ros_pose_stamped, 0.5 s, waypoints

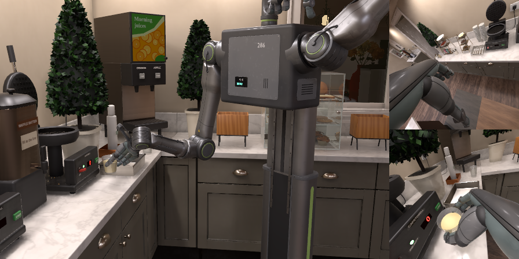R 486 -504 107, 52 -53 -67, -71 -71 0, 55, tips 18 15 148, 25 90 149, 5 87 149, -15 84 145, -32 106 130. L 442 407 661, 0 0 -100, -100 0 0, 114, tips 18 13 147, 25 -124 148, 5 -124 149, -15 -125 145, -33 -123 122. Camera 1162 956 547, -61 -77 -19, -79 62 0
right_pose: {position: {x: 0.4856, y: -0.5039, z: 0.1069}, orientation: {x: 0.845, y: -0.350, z: 0.374, w: 0.157}}
right_gripper: {position: 0.0554}
right_thumb: {thumb_x: 0.0176, thumb_y: 0.0154, thumb_z: 0.1481}
right_index: {index_x: 0.0250, index_y: 0.0904, index_z: 0.1492}
right_middle: {middle_x: 0.0048, middle_y: 0.0867, middle_z: 0.1491}
right_ring: {ring_x: -0.0145, ring_y: 0.0836, ring_z: 0.1447}
right_little: {little_x: -0.0323, little_y: 0.1056, little_z: 0.1301}
left_pose: {position: {x: 0.4424, y: 0.4072, z: 0.6611}, orientation: {x: 0.707, y: -0.707, z: 0.000, w: 0.001}}
left_gripper: {position: 0.1142}
left_thumb: {thumb_x: 0.0179, thumb_y: 0.0126, thumb_z: 0.1470}
left_index: {index_x: 0.0251, index_y: -0.1241, index_z: 0.1484}
left_middle: {middle_x: 0.0048, middle_y: -0.1245, middle_z: 0.1491}
left_ring: {ring_x: -0.0149, ring_y: -0.1251, ring_z: 0.1447}
left_little: {little_x: -0.0334, little_y: -0.1229, little_z: 0.1224}

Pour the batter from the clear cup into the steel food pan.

right_pose: {position: {x: 0.4834, y: -0.5063, z: 0.1118}, orientation: {x: 0.848, y: -0.342, z: 0.375, w: 0.155}}
right_gripper: {position: 0.0409}
right_thumb: {thumb_x: 0.0187, thumb_y: 0.0290, thumb_z: 0.1470}
right_index: {index_x: 0.0249, index_y: 0.0831, index_z: 0.1489}
right_middle: {middle_x: 0.0050, middle_y: 0.0814, middle_z: 0.1482}
right_ring: {ring_x: -0.0146, ring_y: 0.0838, ring_z: 0.1447}
right_little: {little_x: -0.0326, little_y: 0.1075, little_z: 0.1299}
left_pose: {position: {x: 0.4426, y: 0.4071, z: 0.6610}, orientation: {x: 0.707, y: -0.707, z: 0.000, w: 0.000}}
